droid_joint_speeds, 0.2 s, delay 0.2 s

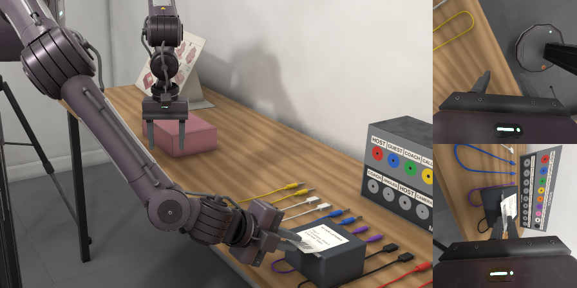R joints 52 65 -110 56 31 24 2, 584 -493 892, 82 33 -47, 43 17 88, 10. L joints 90 -3 -113 91 -67 -1 86, 375 -74 937, 0 0 -100, -99 13 0, 64. Torso joints 844. Base. Camera 299 -1357 1446, 15 92 -37, 99 -15 1

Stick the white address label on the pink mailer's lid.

[0.00, 0.00, 0.00, -0.01, 0.00, 0.00, 0.00, 1.00, 0.00, 0.00, 0.00, -0.01, 0.00, 0.00, 0.00, 0.42, 0.000, 0.000, 0.000, 0.00]
